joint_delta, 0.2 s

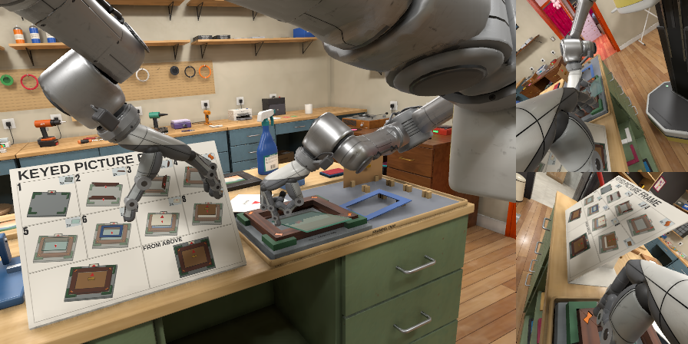R joints 54 27 -79 122 20 -75 66, 495 94 938, 4 4 -100, 76 64 6, 0, tips 23 48 87, 19 51 134, 6 47 81, -11 43 71. L joints 72 100 -79 124 133 -57 -69, 447 365 1068, 0 0 -100, 5 100 0, 104, tips 7 24 126, 25 -126 126, 7 -127 126, -12 -127 123. Torso joints 797. Base. Camera -61 605 1266, 74 -61 -26, -65 -76 -7

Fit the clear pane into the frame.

R516538517522561539461500t500500500i500501500m500500500r500500500 L501500501501500499502499t500501500i501500499m500500500r500499500 T499 B500500500
